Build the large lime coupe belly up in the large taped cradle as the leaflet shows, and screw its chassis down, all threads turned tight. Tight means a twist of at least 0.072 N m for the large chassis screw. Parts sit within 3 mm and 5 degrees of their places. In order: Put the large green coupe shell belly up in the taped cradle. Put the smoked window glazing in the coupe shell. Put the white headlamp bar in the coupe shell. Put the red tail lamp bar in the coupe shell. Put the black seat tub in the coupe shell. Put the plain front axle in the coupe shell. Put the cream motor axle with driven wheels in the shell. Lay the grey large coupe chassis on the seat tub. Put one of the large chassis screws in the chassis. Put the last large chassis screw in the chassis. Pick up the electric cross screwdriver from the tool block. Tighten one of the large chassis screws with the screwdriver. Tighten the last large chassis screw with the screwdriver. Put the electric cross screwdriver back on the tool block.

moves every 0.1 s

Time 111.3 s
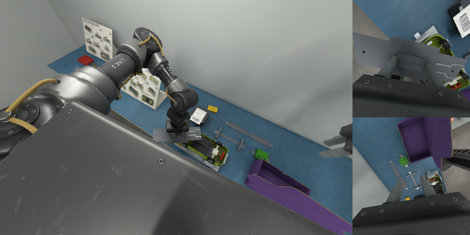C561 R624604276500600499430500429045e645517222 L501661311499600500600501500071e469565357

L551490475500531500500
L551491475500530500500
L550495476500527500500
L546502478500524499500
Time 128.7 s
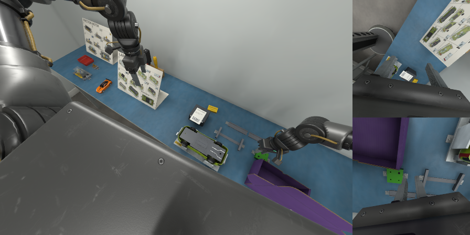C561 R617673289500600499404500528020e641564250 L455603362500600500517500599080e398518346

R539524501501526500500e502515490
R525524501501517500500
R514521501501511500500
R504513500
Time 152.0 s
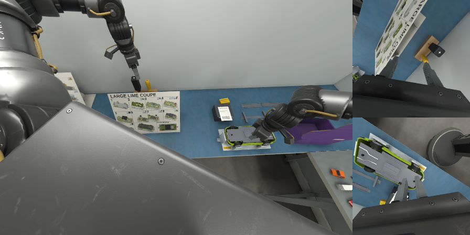C561 R598648303500600500438500422020e632544266 L442614382500600499450501587066e395527347

R520467480500450500500e516471472 L477519537501455501500
R519469479500450500500e517481469 L476520536500456501500
R519468480500450500500 L477521537501456500500
R520468480499449500500 L477524537501457500500
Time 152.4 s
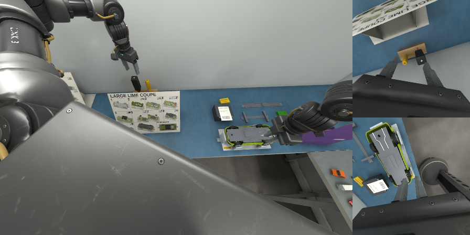C561 R606634295500600501503501400020e639534254 L432622397500600499409500542066e398533350

R521468479499450499500 L479528533501462500500
R520468479500450499500 L483528527501469500500e518518511
R521466478500450500500 L488526518501478501500
R522464477499450500500e507476462 L494521510501487500500
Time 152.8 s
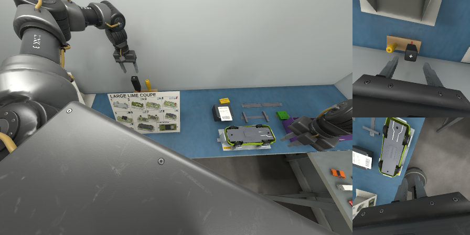C561 R614621287500600501566500425020e643525240 L425633407500600499400500498066e405541354

R524463475499452500500e505477460 L499513503501494500500
R523463476500456500500
R519468479500466500500
R515475484499475500500
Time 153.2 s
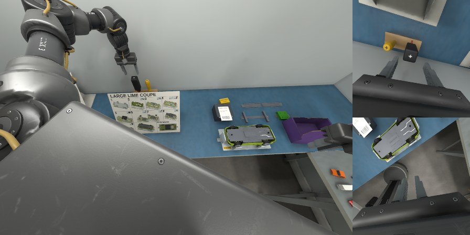C561 R623607278500600501597500476020e645517224 L424636409500600500400500493066e405543355

R508487491499487500500
R503495498499495500500
hold
R500500501
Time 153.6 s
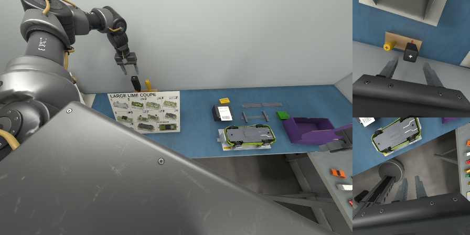C561 R625603275500600500599500488020e645516221 L424636409500600500400500493066e405543355

hold
hold
hold
R500500499 L501500499
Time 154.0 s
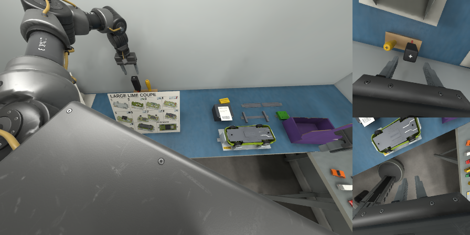C561 R625603275500600500599500488020e645516221 L424636409500600500400500493066e405543355

hold
hold
R500500500
hold
hold
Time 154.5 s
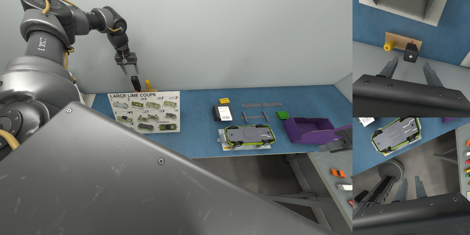C561 R625603275500600500599500488020e645516221 L425636408500600500400500493066e405543355

L501514498499501499500e501513501
L502528496499502499500
L501535496
L501531499
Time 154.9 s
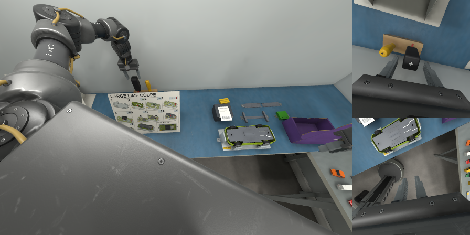C561 R625604275500600500599500488020e645516221 L425647407501600499400501495066e406549356

L500527500
L500524499
L500522499
L500520500
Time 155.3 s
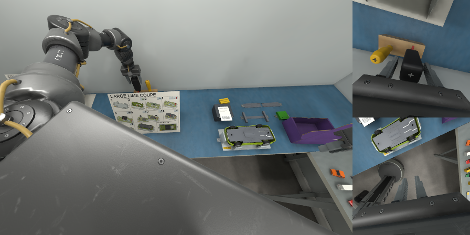C561 R625604275500600500599500488020e645516221 L425657407501600499400500495066e408556357

L500517500
L500514500
L500510500
L500507500
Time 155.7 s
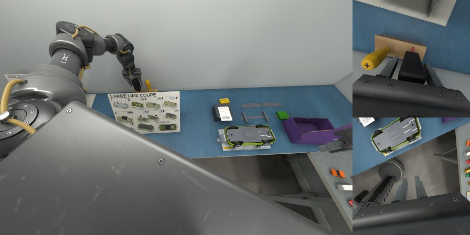C561 R625604275500600500599500488020e645516221 L425662407501600499400501495066e410560357

hold
hold
hold
L500500500500500500460
L500500500500500500460
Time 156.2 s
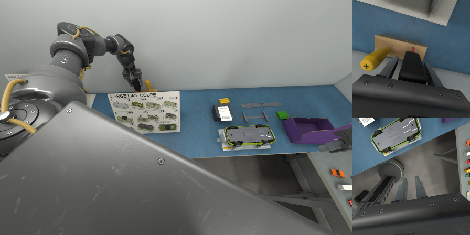C561 R625604275500600500599500488020e645516221 L425663407501600499400501495061e411561357

L500500500500500500460
L500500500500500500460
L500500500500500500490
L500500500500500500490
L500500499500500500490
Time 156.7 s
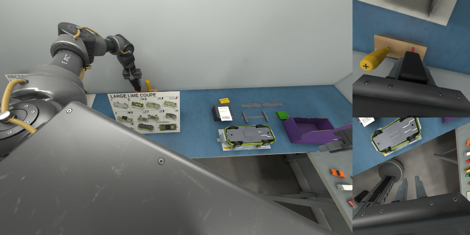C561 R625604275500600500599500488020e645516221 L425663407500600499400500495042e411561357

hold
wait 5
L500500500
hold
hold
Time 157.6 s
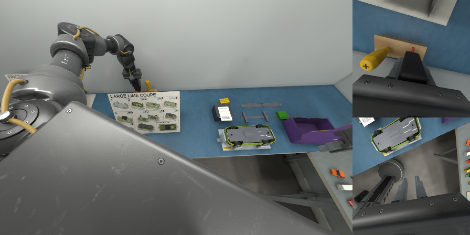C561 R625604275500600500599500488020e645516221 L425663407500600499400500495042e411561357

L500495500
L500487500
L500474500
L500463499
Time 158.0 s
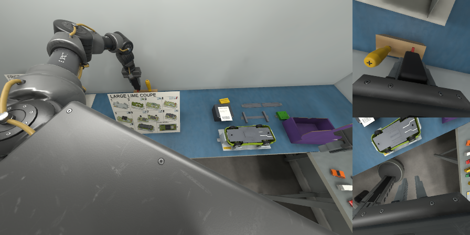C561 R625604275500600500599500488020e645516220 L425658407500600499400500495042e409558356

L500458499e489473496
L500461499e492474498
L499472501
L497481503500500500500
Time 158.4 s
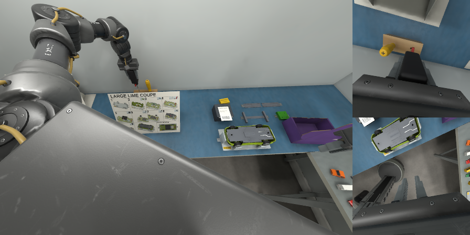C561 R625604275500600500599500487020e645516221 L425644408501600499400501495042e405548356

L495489505
L494493505
L496496503
hold
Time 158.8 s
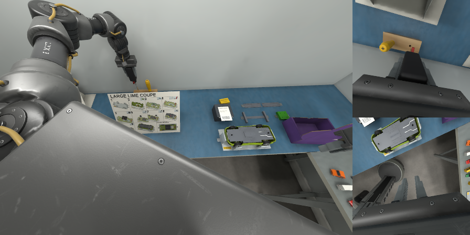C561 R625603275500600500599500488020e645516220 L423641409501600499400501495042e406547355

hold
hold
hold
L500489500500501500500
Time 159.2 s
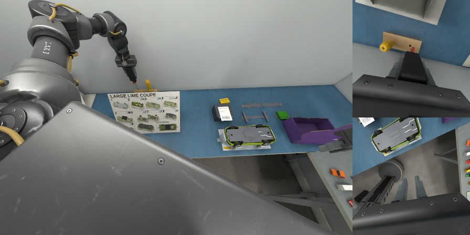C561 R625604275500600500599500488020e645516221 L423641409501600499400501495042e406547355

L501479498500502500500
L504468489500506500500
L509467478500511500500
L519474467500515500500
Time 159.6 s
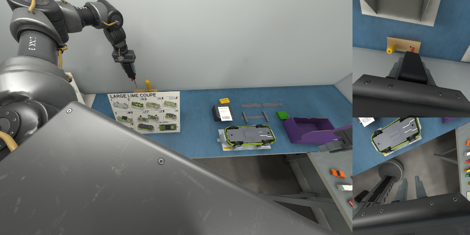C561 R625604275500600500599500488020e645516221 L425629404500600500400500506042e401541353

L528485461500518500500
L539493466500520500500e499490498
L548496476499521500500
L554497486499521500500
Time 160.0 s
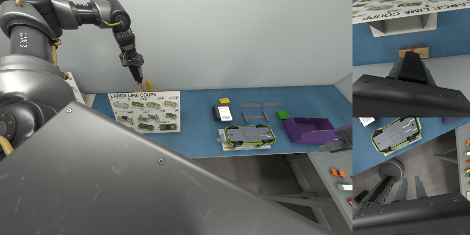C561 R625603275500600500599500488020e646516221 L442626392500600500406500533042e400537352

L556497492500520500500
L553497496500518500500
L548496498500515500500
L538496499500511500500
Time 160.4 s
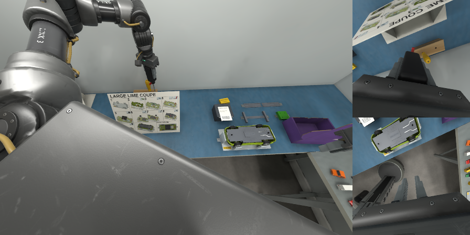C561 R625603275500600500599500488020e645516221 L462625390500600500416500554042e414535357

L528497499500507500500e525495506
L515498500
hold
hold
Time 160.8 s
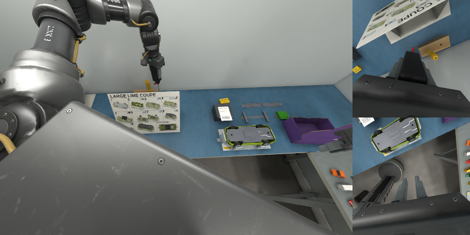C561 R625604275500600500599500488020e645516221 L468625391499600500418500558042e421535359

L499499499
hold
B500500497
B500500491
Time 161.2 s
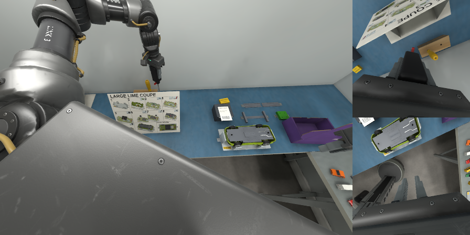C561 R625603275500600500599500488020e645516221 L468626390500600500418500558042e420535359

B500500481
R501500498 B500500470
L502498499501501500500 B500500460
B500500450
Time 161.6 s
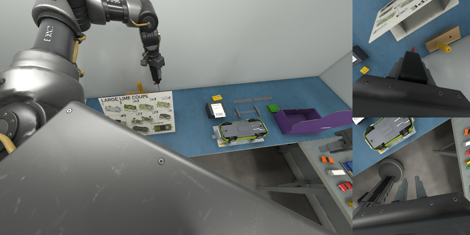C561 R625603275500600500599500488020e645516223 L468626390500600500419500558042e418535357

L502498499 B500500442
R501500498 L502498499 B500500434
B500500429
B500500423
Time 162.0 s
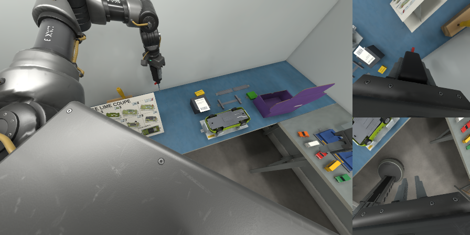C561 R625603275500600500599500488020e645516224 L468625390500600500419500558042e417535357

B500500420
R500500498 B500500416
B500500415
B500500414
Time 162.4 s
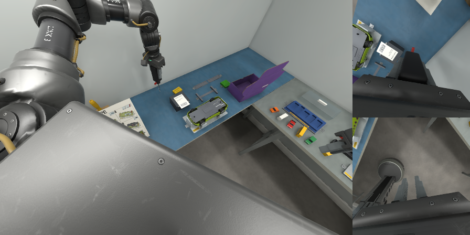C561 R625604274500600500599500488020e645516224 L468625390500600500419500558042e417535357

B500500415
L500499499 B500500418
B500500422
B500500429
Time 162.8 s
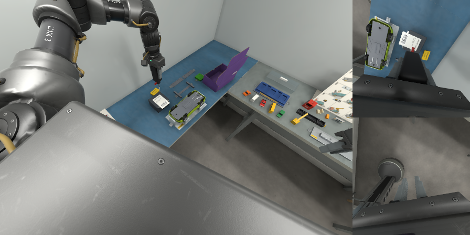C561 R625604274500600500599500488020e645516224 L468626391500600500419499558042e417535357

B500500435
R499499500 B500500441
L498499500 B500500449
B500500459
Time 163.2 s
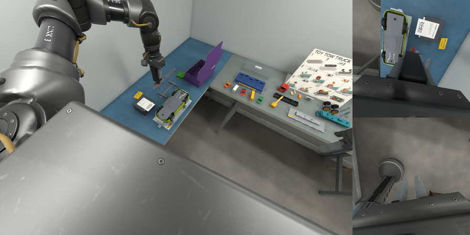C561 R625604275500600500599500488020e645516222 L468626391500600500419499558042e419535358

R499500501 L498498500 B500500469
B500500479
L498499500 B500500489
R498499501 L498500499
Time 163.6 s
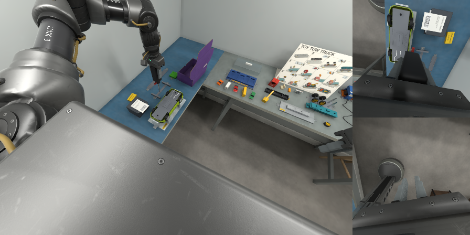C561 R625604275500600500599500487020e645516221 L468625391500600500419499558042e420535359

L498499499
hold
L500498500
hold
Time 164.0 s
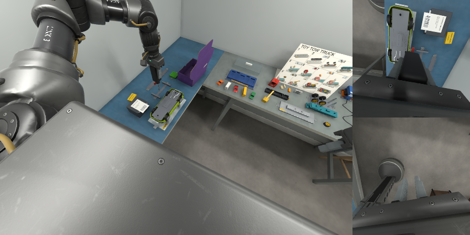C561 R625603275500600500599500488020e645516221 L468625390500600500419500558042e420535359

hold
hold
hold
L500490500
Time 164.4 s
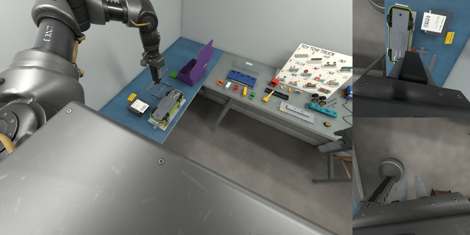C561 R625603275500600500599500488020e645516221 L468625390500600500419500558042e420535359

L503481501
L514477506500499500500
L526482511
L539494517500498500500
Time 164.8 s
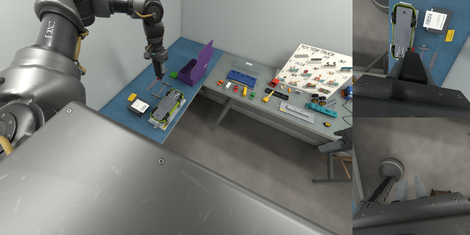C561 R625603275500600500599500488020e646516221 L475618394500600500418500557042e426531360

L544507521500498500500
L545516522500498500500
L542520521501498500500
L536524517501498500500
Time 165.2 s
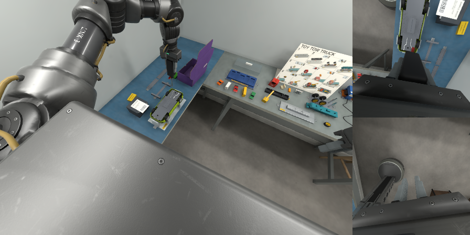C561 R625604275500600500599500488020e645516220 L492625402500600500416500555042e447536361

L528526513
L516524508501499500500
L507520504
L501512501
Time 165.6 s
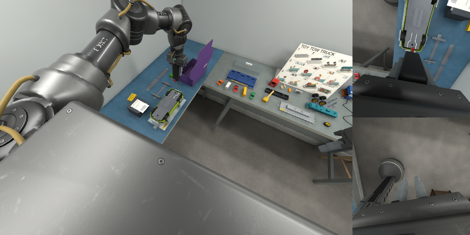C561 R625604275500600500599500488020e645516221 L498634405499600500416499554042e460545360

hold
hold
hold
hold
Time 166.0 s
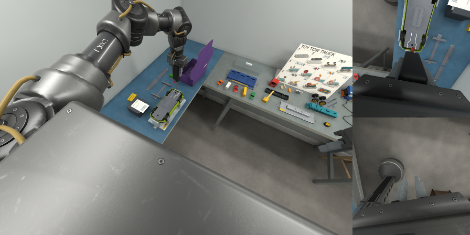C561 R625603275500600500599500488020e645516221 L498635405500600500416500554042e460546360

hold
L495500495e491494501
L491502491
L491506492
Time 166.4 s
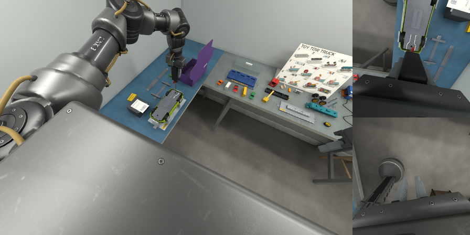C561 R625604275500600500599500488020e645516221 L496636403500600501416499554042e457544361

L496509496
L499511499
L501509500
L501507500
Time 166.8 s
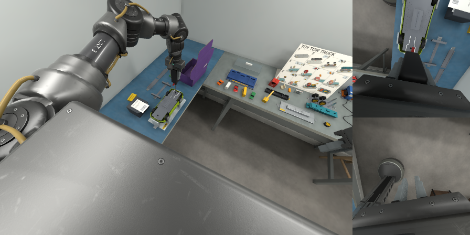C561 R625603275500600500599500488020e645516220 L496640403500600500416500554042e456547361

L501504499
hold
hold
hold
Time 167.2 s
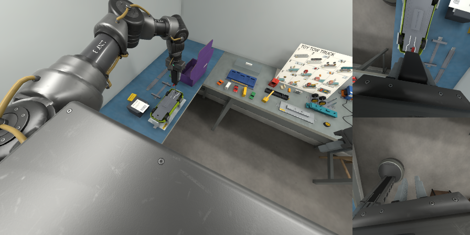C561 R625603275500600500599500488020e645516221 L496641403500600500416499554042e457548361

hold
hold
L500502500
hold
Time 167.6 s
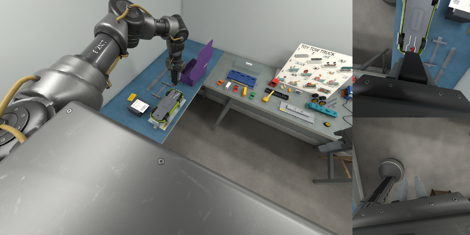C561 R625603275500600500599500488020e645516221 L496641403499600500416499554042e457548361

L499503500
hold
hold
hold
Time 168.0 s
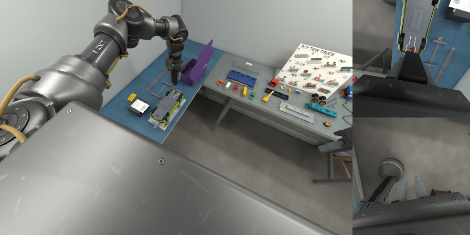C561 R625603275500600500599500488020e645516221 L496641403500600500416500554042e456548361

hold
hold
L500503500
hold
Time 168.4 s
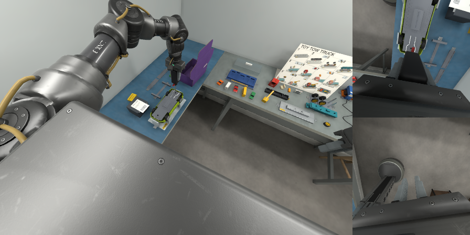C561 R625603275500600500599500488020e645516221 L496641403500600500416499554042e456548361

hold
hold
hold
hold
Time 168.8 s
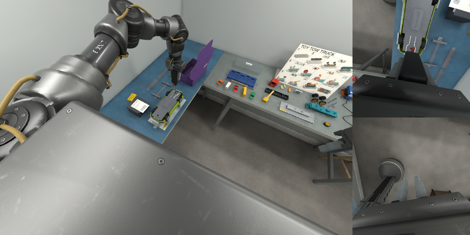C561 R625603275500600500599500488020e645516221 L496641403500600500416499554042e456548361

L500503501
hold
hold
L500503500
